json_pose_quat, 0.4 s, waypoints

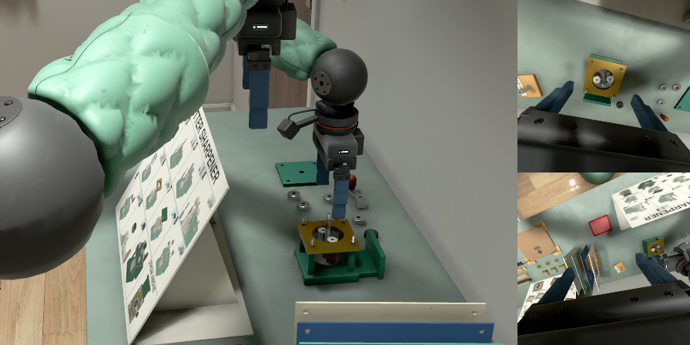R 722 -85 442, 0 0 -100, 0 100 0, 110. L 875 197 149, 0 0 -100, -9 100 0, 104. Camera 646 -1041 845, 8 88 -46, 100 -7 2
{"right": {"position": [0.722, -0.085, 0.442], "rotation": [0.001, 0.000, -1.000, 0.001], "gripper": 0.110}, "left": {"position": [0.875, 0.197, 0.149], "rotation": [0.002, 0.043, -0.999, -0.002], "gripper": 0.104}}

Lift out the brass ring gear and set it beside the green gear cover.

{"right": {"position": [0.722, -0.085, 0.443]}, "left": {"position": [0.875, 0.197, 0.077], "rotation": [0.001, 0.043, -0.999, 0.000]}}
